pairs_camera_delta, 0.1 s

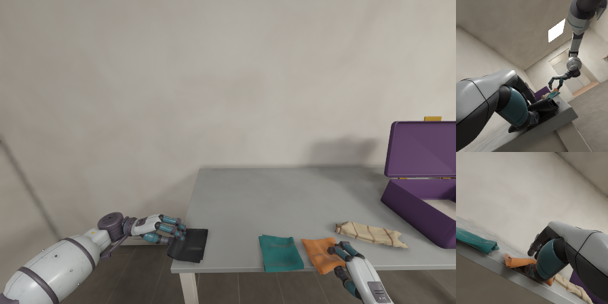R 356 355 546, 0 19 98, 0 -98 19, 21, tips 21 36 153, 30 78 154, 6 79 154. L -188 323 619, 82 52 24, -58 74 34, 19, tips 22 -37 153, 30 -76 155, 6 -77 154. Base. Head 0 24. Camera 1389, 0 -91 -41

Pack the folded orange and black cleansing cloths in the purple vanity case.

R: position x=+0 y=+0 z=+0 grip=-8 thumb thumb_x=+0 thumb_y=+3 thumb_z=+0 index index_x=+0 index_y=-4 index_z=+0 middle middle_x=+0 middle_y=-5 middle_z=-1 | L: position x=+0 y=+0 z=+0 grip=-7 thumb thumb_x=+0 thumb_y=-4 thumb_z=+0 index index_x=+0 index_y=+4 index_z=+0 middle middle_x=+0 middle_y=+5 middle_z=+0 | base forward=+0 left=+0 turn_left=+0.0
